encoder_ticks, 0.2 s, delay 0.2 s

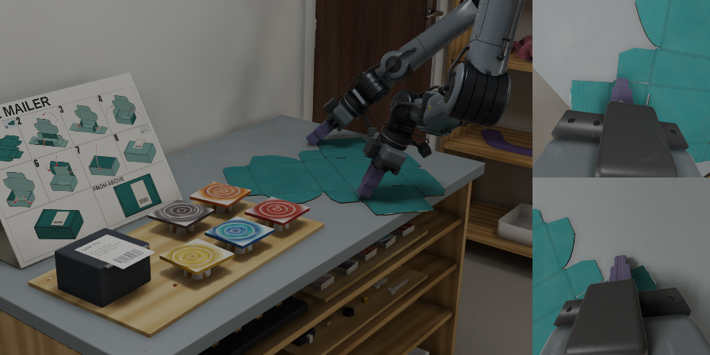R joints 45 -2 -86 21 -6 1 68, 648 -2 859, 59 42 -69, 52 -85 -7, 0. L joints -6 30 -50 100 34 -70 73, 340 225 864, 34 25 -91, 74 -66 10, 0. Torso joints 718. Base. Camera -554 1672 1548, 59 -72 -36, -77 -63 1
2565,2026,1066,2293,1981,2059,2825,0,1975,2391,1478,3187,2433,1256,2874,0,718,0,0,2048

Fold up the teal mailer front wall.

2550,2165,1054,2526,1973,1941,2861,0,1958,2394,1496,3185,2387,1289,2861,0,718,0,0,2048
